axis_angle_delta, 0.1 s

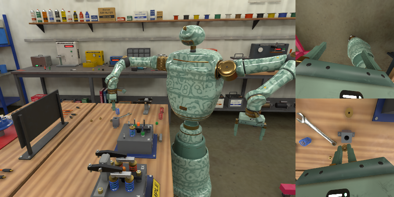R 427 -418 139, 0 0 -100, 64 77 1, 16. L 223 430 136, 0 0 -100, 30 -95 0, 110. Base. Camera 1199 555 661, -72 -60 -35, -64 77 -1

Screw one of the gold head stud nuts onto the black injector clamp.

right position: 1.7 5.1 1.8; rotation: 0.00 0.00 1.00 5.0; gripper: 0.0
left position: 0.0 0.0 0.0
base: 0.0 0.0 0.0
